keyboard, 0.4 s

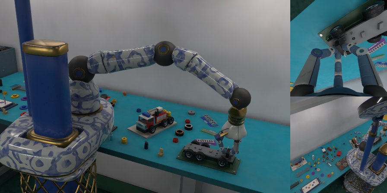R 354 692 1109, 3 99 17, -10 -16 98, 6, tips 0 -9 145, 17 7 147, -6 1 145. Base. Camera 757, 1 39 92, 100 -2 0

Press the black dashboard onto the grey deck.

> f3 x6 thumb 1 1 -1 middle -1 1 1
